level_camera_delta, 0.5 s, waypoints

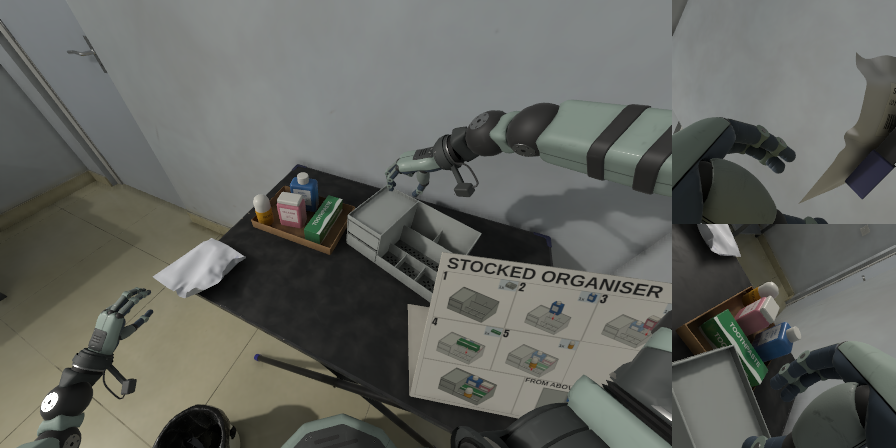R 154 363 455, -1 98 20, -90 -10 42, 40, tips 12 13 105, 20 66 106, 6 65 105, -8 34 55. L -453 572 280, 24 38 89, -11 92 -37, 49, tips 12 -9 105, 20 -70 106, 5 -71 105, -9 -34 56. Base. Head -12 46. Camera 1328, 0 73 69, 100 0 0

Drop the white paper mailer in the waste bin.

R501500500500500500501t500499500i500501500m500500500r500500500 L503500512500500500495t500497500i500503500m500504500r500500500 B500500500 E501500
